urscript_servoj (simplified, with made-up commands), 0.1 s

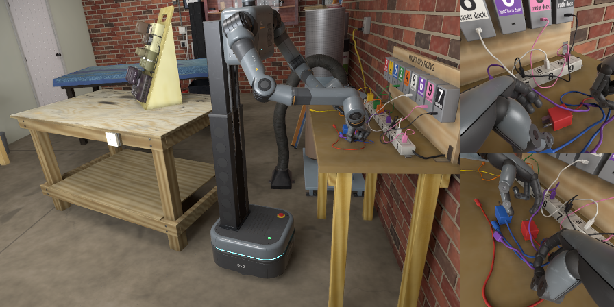R joints 24 25 -24 72 68 -68 -34, 553 -149 884, -30 16 -94, 60 80 -6, 0, tips 18 45 108, 25 57 109, 6 45 64, -14 43 56. L joints 21 31 -60 89 -2 -36 93, 557 7 907, 8 -49 -87, -100 -9 -3, 46, tips 19 -16 123, 26 -78 124, 6 -78 124, -13 -40 67. Torso joints 837. Base. Camera 656 -1567 1438, -40 83 -39, 91 41 -8
right: servoj([0.4270, 0.4412, -0.4259, 1.2601, 1.1794, -1.1860, -0.5974])
right: rq_move(255)
right: set_thumb([0.018, 0.045, 0.108])
right: set_index([0.025, 0.057, 0.109])
right: set_middle([0.006, 0.045, 0.064])
right: set_ring([-0.014, 0.043, 0.056])
left: servoj([0.3693, 0.5402, -1.0465, 1.5569, -0.0347, -0.6293, 1.6251])
left: rq_move(133)
left: set_thumb([0.019, -0.016, 0.123])
left: set_index([0.026, -0.078, 0.124])
left: set_middle([0.006, -0.078, 0.124])
left: set_ring([-0.013, -0.040, 0.067])
set_torso([0.837])
set_base([0.000, 0.000, 0.0000])

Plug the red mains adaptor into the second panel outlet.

right: servoj([0.4305, 0.4395, -0.4265, 1.2546, 1.1801, -1.1858, -0.5986])
right: rq_move(254)
right: set_thumb([0.021, 0.061, 0.097])
right: set_index([0.024, 0.042, 0.099])
right: set_ring([-0.013, 0.042, 0.057])
left: servoj([0.3676, 0.5280, -1.0455, 1.5360, -0.0431, -0.6215, 1.6243])
left: rq_move(132)
left: set_thumb([0.016, -0.016, 0.123])
set_base([0.000, 0.000, -0.0001])
